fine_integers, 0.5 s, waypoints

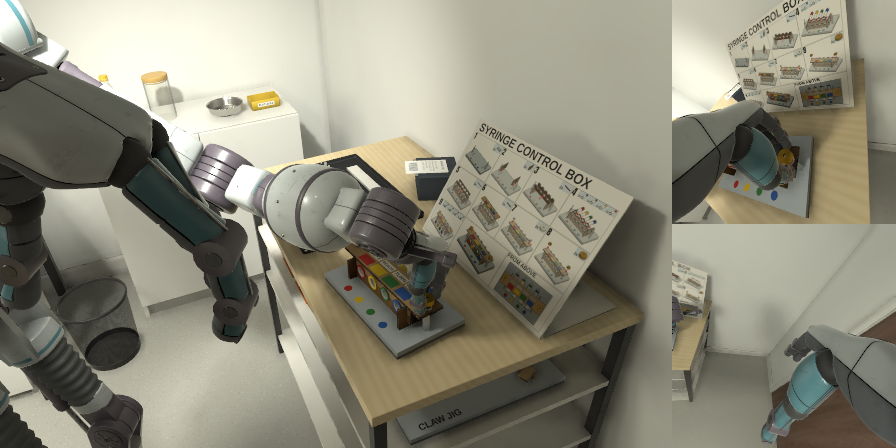R 591 -364 534, 0 0 -100, 100 0 0, 119, tips 21 -14 152, 30 130 154, 6 130 155. L 783 133 103, 1 -1 -100, -35 -94 0, 27, tips 21 -35 153, 34 -82 154, 9 -81 154. Base. Camera 769 -581 729, -16 82 -54, 99 14 -7
59093,-36400,53371,-22196,-22221,-28,11900,2127,-1358,15191,2995,12957,15361,573,13025,15452,78330,13295,10320,30853,-5586,199,2674,2115,-3464,15317,3352,-8232,15441,923,-8124,15437,0,0,0

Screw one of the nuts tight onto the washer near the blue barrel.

59082,-36395,53401,-22196,-22222,-29,11900,2124,-1353,15192,2996,12954,15362,572,13022,15453,78603,13400,10315,30625,-6737,179,1827,2122,-3632,15323,3358,-7476,15454,822,-7834,15455,-1,1,-1
